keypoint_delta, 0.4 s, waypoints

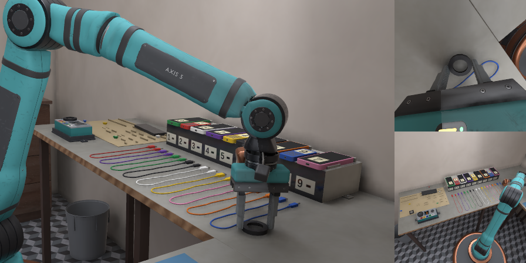R 139 343 777, 0 100 0, -100 0 -10, 54. Camera 360, 1 20 98, 100 -5 0

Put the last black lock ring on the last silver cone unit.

R464462547492499508511499489
